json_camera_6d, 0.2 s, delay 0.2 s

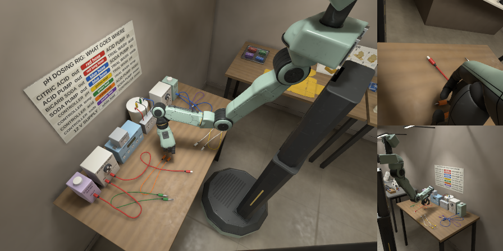R -106 125 1220, 0 45 89, 25 86 -44, 12, tips 22 34 129, 23 78 130, 8 52 89, -13 48 80. Base. Camera 1976, 3 -62 -78
{"arm": {"position": [-0.106, 0.125, 1.220], "rotation": [0.967, -0.227, 0.115, 0.254, 0.862, -0.439], "gripper": 0.012, "thumb": [0.022, 0.034, 0.129], "index": [0.023, 0.078, 0.130], "middle": [0.008, 0.052, 0.089], "ring": [-0.013, 0.048, 0.080]}, "base": [0.000, 0.000, 0.000]}

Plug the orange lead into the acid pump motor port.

{"arm": {"position": [-0.149, 0.179, 1.182], "rotation": [0.869, -0.422, 0.260, 0.493, 0.789, -0.366], "gripper": 0.012, "thumb": [0.021, 0.033, 0.128], "index": [0.023, 0.078, 0.130], "middle": [0.008, 0.052, 0.089], "ring": [-0.013, 0.048, 0.080]}, "base": [0.000, 0.000, 0.000]}
